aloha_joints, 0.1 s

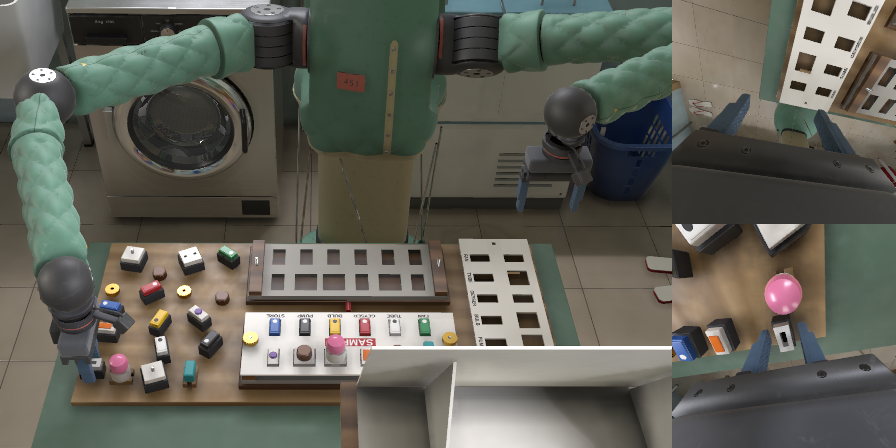R joints 101 51 -102 76 -82 87 -71, 913 -461 36, 0 1 -100, 100 10 0, 38. L joints 138 65 -123 124 112 -90 57, 592 342 182, 0 0 -100, 7 -100 0, 90. Torso joints 516. Base. Camera 1801 -2 1232, -73 -3 -68, -6 100 2
[2.412, 1.139, -2.142, 2.165, 1.951, -1.567, 1.002, 0.82, 1.757, 0.885, -1.783, 1.332, -1.438, 1.526, -1.235, 0.35, 0.516, 0.000, 0.000, 0.000]

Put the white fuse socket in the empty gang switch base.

[2.412, 1.138, -2.142, 2.165, 1.951, -1.567, 1.002, 0.82, 1.757, 0.882, -1.783, 1.327, -1.437, 1.527, -1.237, 0.13, 0.516, 0.000, 0.000, 0.000]
